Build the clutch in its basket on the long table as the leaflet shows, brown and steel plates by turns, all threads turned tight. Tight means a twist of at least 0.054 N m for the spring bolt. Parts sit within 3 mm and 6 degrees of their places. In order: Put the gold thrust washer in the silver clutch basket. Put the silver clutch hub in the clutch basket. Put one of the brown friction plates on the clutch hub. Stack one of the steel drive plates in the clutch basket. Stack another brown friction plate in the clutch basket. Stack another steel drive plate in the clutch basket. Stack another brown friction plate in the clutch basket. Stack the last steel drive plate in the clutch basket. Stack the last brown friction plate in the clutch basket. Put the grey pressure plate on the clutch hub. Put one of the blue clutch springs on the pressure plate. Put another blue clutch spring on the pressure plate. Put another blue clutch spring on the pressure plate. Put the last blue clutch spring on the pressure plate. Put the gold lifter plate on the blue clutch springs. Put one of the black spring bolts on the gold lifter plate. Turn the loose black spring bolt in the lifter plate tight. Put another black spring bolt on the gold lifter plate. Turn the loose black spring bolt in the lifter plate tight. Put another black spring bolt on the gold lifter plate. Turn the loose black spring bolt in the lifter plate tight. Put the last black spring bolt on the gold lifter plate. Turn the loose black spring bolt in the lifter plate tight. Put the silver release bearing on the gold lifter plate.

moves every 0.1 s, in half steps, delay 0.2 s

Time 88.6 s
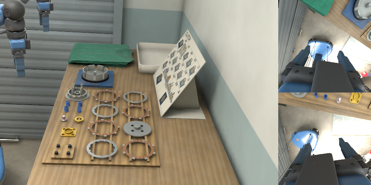C527 R397643567500600500538500408094e326608596 L394637684500600500538500407094e317597695

hold
B502497500
B506491500
B512482501
B518472501
R508506494 B523464502
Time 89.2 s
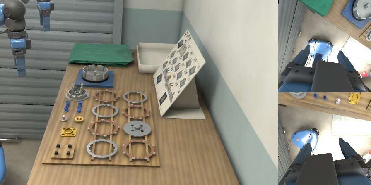C527 R402642565501600499538499408094e330608593 L398637682501600500538499407094e321597692

B527458502
B531453502
B533449502
B534448502
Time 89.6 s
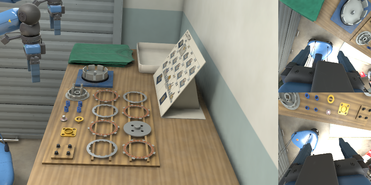C527 R422643551500600500539500408094e348608581 L418637668500600500538500408094e338597680

B534447502
B534448502
B532451503
B529455502
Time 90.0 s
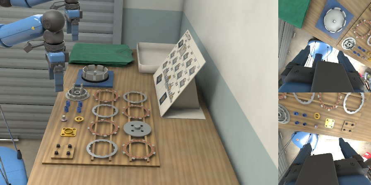C527 R443643538500600500539500408094e372608566 L438637655500600500539500408094e361597665

B525461502
B521468501
B516475501
B510484501
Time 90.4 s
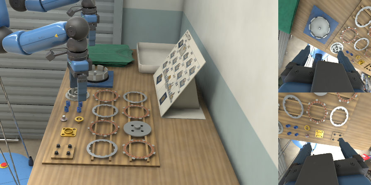C527 R462644526500600500540500408094e390608554 L457637643500600500540500408094e379597653

B505493501
hold
hold
hold
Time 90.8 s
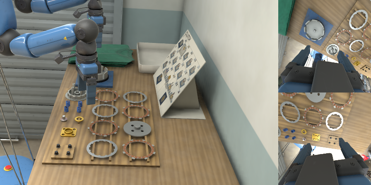C527 R466644524500600500540500408094e395608551 L461637641500600500540500408094e383597650

hold
hold
hold
R500506500e500506500 L500506500e500506500
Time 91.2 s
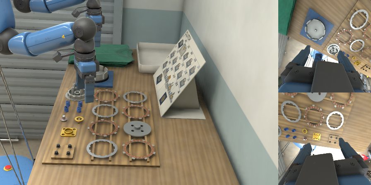C527 R466643524500600500540500408094e394608551 L460637641500600500540500408094e383597650

R498518502e500520500 L498518502e500520500
R498532502e500534500 L498534502e500534500
R498546500e498540500 L498546500e498542500
R500552500e498542502 L500552500e498542500
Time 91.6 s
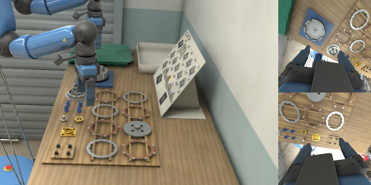C527 R466649524500600500540500408094e394612551 L460643641500600500540500408094e383601650

R502544500e500540500 L502544500e500542500
R502540500e500540500 L500540500e500540500
R500538500e500540500 L500538500e500540500
R498538500e500540500 L498538500e500540500
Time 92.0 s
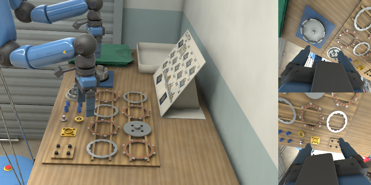C527 R466659524500600500540500408094e394621551 L460653641500600500540500408094e383611650

R498538500e500540500 L498536500e500540500
R500532500e502540500 L500532500e502538500
R500518500e504532498 L500520500e504530500
hold
